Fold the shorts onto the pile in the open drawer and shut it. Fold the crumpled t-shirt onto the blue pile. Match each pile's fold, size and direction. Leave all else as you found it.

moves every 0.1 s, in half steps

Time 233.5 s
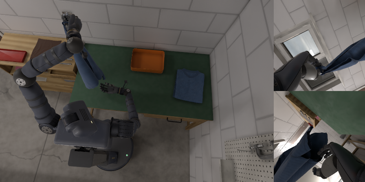C569 R432828389437423510424564513045t515517624i521577626m504577625r487578622l472580609e500831303 L411670407420526554444500417000t516457624i522446627m504453625r487453621l473451610e367683334

R472466503
R473466502
R474466504
R477466504e508496509
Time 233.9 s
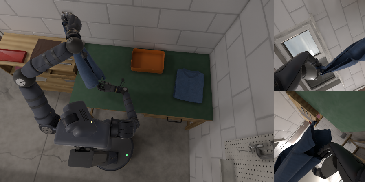C569 R426822390437423510424564513045t515517624i521577626m504577625r487578622l472580609e498832304 L411670407420526554444500417000t516457624i522446627m504453625r487453621l473451610e367683334

R479468503e517492513
R482474501e512494512
R487480501e503498505
R491486501
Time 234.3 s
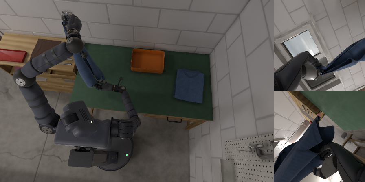C569 R422816390437423510424564513045t515517624i521577626m504577625r487578622l472580609e500830306 L411670407420526554444500417000t516457624i522446627m504453625r487453621l473451610e367683334

R496492500
hold
hold
hold
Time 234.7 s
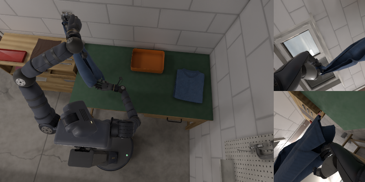C569 R422815390437423510424564513045t515517624i521577626m504577625r487578622l472580609e500830306 L411670407420526554444500417000t516457624i522446627m504453625r487453621l473451610e367683334

hold
hold
hold
hold
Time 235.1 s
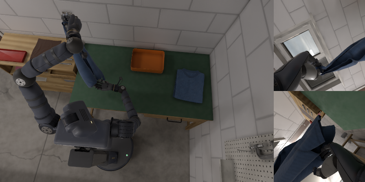C569 R422815390437423510424564513045t515517624i521577626m504577625r487578622l472580609e500830306 L411670407420526554444500417000t516457624i522446627m504453625r487453621l473451610e367683334

hold
hold
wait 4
R499502498
R499506498
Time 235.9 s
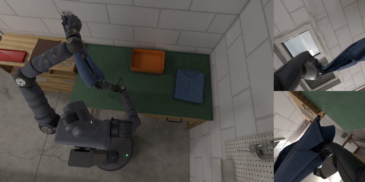C569 R422815390437423510424564513045t515517624i521577626m504577625r487578622l472580609e500830306 L411670407420526554444500417000t516457624i522446627m504453625r487453621l473451610e367683334

R499510498
R500512500
R497516499
R495516499499498498500
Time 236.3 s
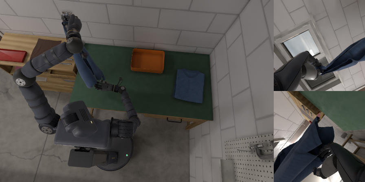C569 R421818390437423510424564513045t515517624i521577626m504577625r487578622l472580609e499831306 L411670407420526554444500417000t516457624i522446627m504453625r487453621l473451610e367683334

R490510499
R486504499
R483500499
R481496500
